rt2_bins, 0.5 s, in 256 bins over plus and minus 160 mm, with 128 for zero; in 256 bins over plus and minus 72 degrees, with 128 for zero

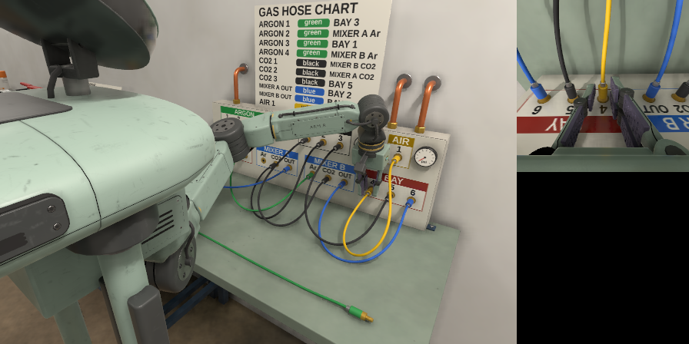R 809 -187 101, 29 0 -96, 1 100 0, 24. Base. Camera -31 -421 519, 73 55 -41, 60 -80 -1

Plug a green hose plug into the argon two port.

0 106 133 161 128 128 139 200 128 128 128
